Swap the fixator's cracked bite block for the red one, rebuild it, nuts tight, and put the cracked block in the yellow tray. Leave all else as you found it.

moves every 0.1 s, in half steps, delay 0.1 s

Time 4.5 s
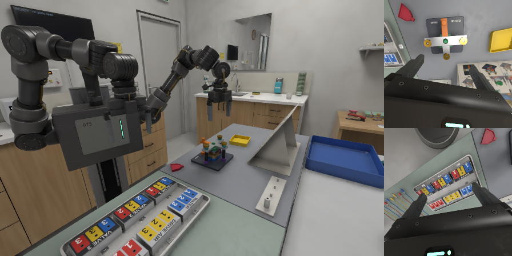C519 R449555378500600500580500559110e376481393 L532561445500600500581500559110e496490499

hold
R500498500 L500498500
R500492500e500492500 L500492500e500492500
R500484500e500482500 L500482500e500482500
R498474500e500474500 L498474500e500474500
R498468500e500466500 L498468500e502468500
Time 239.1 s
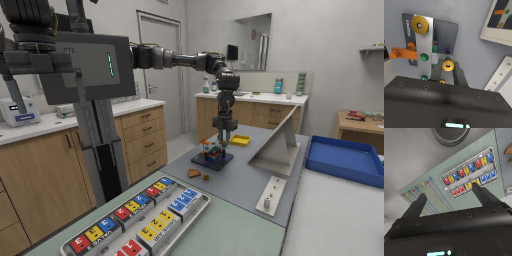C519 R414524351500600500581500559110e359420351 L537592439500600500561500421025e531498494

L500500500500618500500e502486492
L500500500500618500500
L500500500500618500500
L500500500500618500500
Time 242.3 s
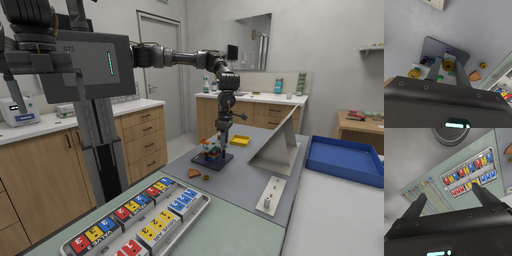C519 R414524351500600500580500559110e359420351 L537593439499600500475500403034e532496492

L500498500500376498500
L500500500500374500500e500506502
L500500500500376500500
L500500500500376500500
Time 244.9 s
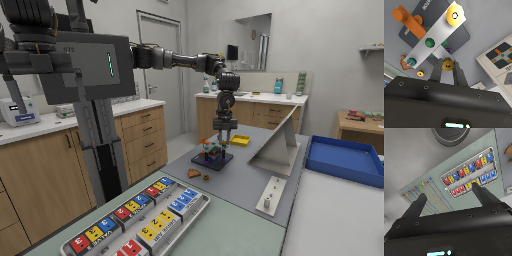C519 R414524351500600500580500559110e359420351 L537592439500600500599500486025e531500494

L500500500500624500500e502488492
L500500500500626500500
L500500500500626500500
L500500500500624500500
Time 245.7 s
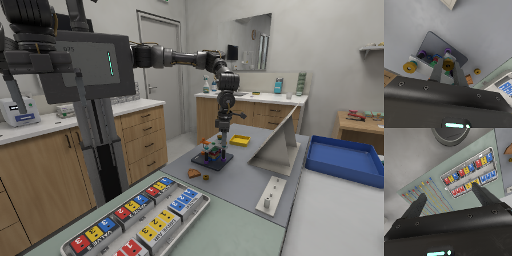C519 R414524351500600500581500559110e359419351 L537593439500600500454500411025e532495492

L500500498500624500500e503486488
L500500498500626500500
L500500498500624500500
L500500498500624500500
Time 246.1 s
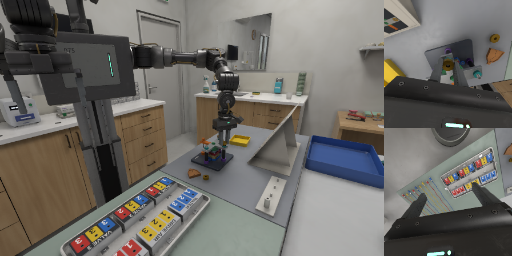C519 R414524351500600500580500559110e359420351 L537593439500600500402500480025e532492491

L500500498500624500500e500484490
L500500498500624500500
L500500498500626500500
L500500500500616500510
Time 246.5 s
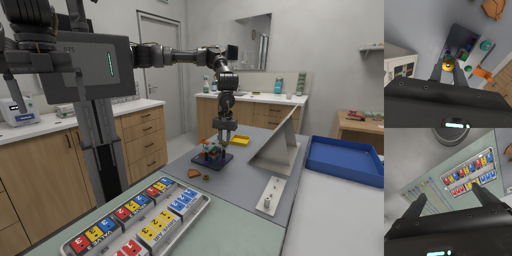C519 R414524351500600500580500559110e359420351 L537593439500600500423500564025e532490489

L498500500500576500509
hold
L500500500
L500500500500492500500
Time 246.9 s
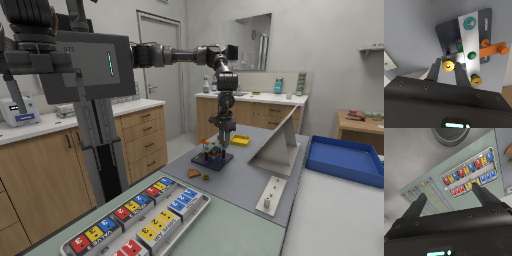C519 R414524351500600500581500559110e359420351 L537593439500600500459500591034e532489489

L500500500500450500500e500500500
L500500502500404500500
L500498500500382500500
L500500500500376500500
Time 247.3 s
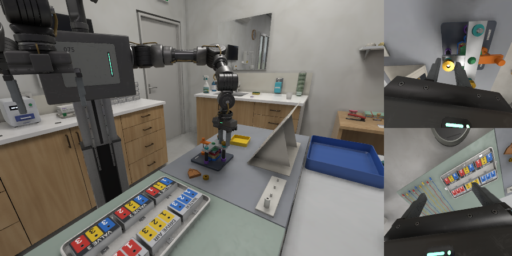C519 R414524351500600500581500559110e359420351 L537593439500600500423500564034e532490489

L500500500500374500500
L500500502500376500500e501508504
Re500500500 L500500502500376500500
L498498500500376498500
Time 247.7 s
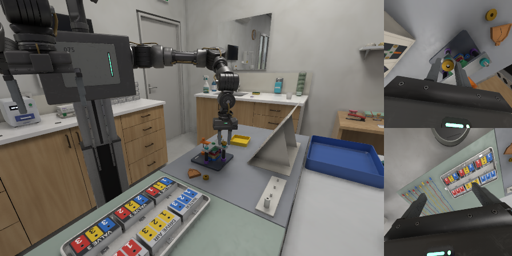C519 R414524351500600500581500559110e359420351 L537593439499600500402499480034e532492491

L500498498500376498500
L500502500500376500500
L500500500500376500500
L500500500500376500500
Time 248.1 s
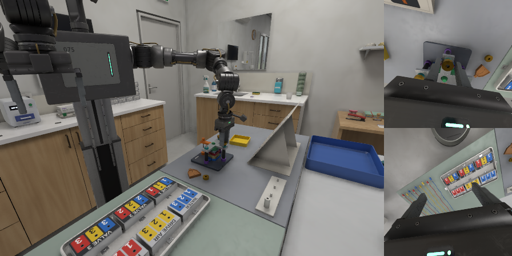C519 R414524351500600500581500559110e359420351 L537593439500600500445500417034e532494492

L500500500500376500500
L500498500500374500500
L498498500500376500500
L500500500500376500500e500504502
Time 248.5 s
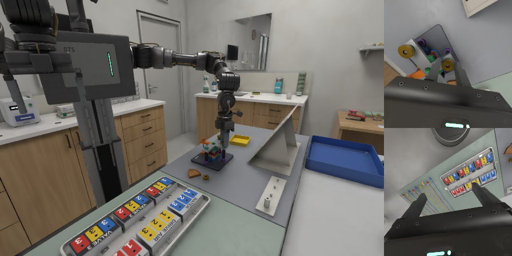C519 R414524351500600500580500559110e359420351 L537592439500600500541500409034e531498493

L500500500500376500500
L500500500500374500500
L500500502500376500500
L500500500500376500500
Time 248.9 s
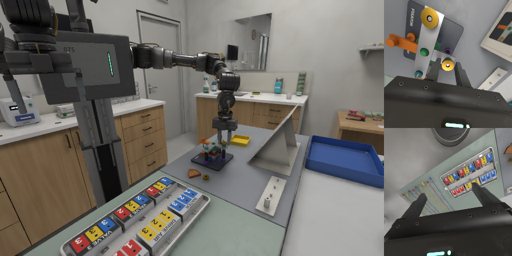C519 R414524351500600500581500559110e359420351 L537593439500600500597500476034e531500494

L498500500500376500500
L498500500502376500500e499508496
L500500500500376500500
L500498500500382500466
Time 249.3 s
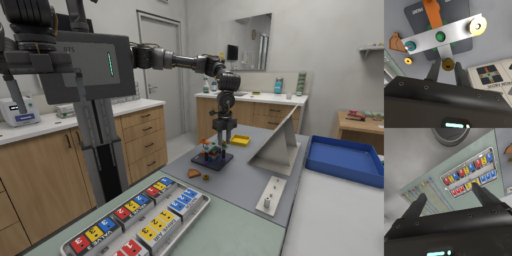C519 R414524351500600500581500559110e359420351 L537593439500600500580500560034e531502494

L500500502500412500500
L500500500500446500500
L500500500500476500500
hold
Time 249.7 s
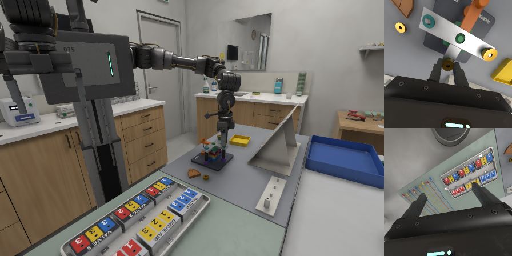C519 R414524351500600500581500559110e359420351 L537593439500600500536500593026e530503495

hold
hold
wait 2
L500500500500550500500e503486497
L500500500500600500500
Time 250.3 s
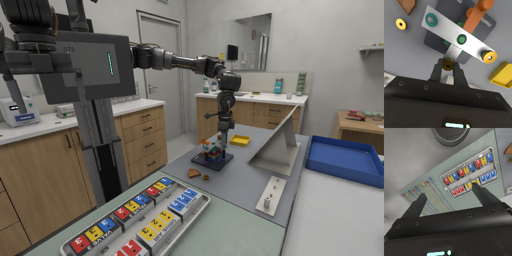C519 R414524351500600500580500559110e359420351 L537593439500600500538500593025e531502494

L500500500500624500500
L500500500500624500500
L500500500500624500500
L500500500500624500500
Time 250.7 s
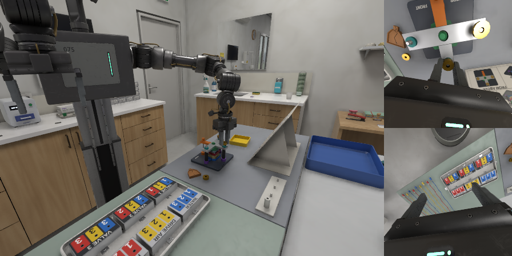C519 R414524351500600500581500559110e359420351 L537593439500600500595500530025e531501494

L500500500500624500500e502484498
L500500500500624500500
L500500500500624500500
L500500500500626500500
